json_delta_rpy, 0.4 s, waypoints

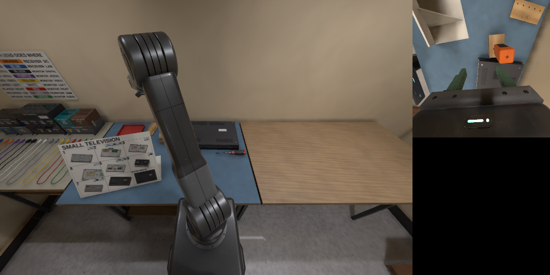R 562 257 278, 1 1 -100, 99 17 1, 70. Base. Head 0 45. Camera -88 1 757, 71 0 -71, 0 -100 0

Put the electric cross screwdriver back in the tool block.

{"arm": {"position": {"x": -9.6, "y": -4.1, "z": 0.5}, "rotation": {"roll": -0.1, "pitch": 0.3, "yaw": 0.0}}}
